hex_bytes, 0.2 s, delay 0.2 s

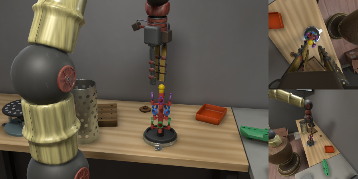R 74 362 995, 0 100 0, -52 0 -85, 34. Base. Camera 606, 0 38 92, 100 0 0

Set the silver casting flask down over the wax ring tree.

60790A7D07F6803804716800800800
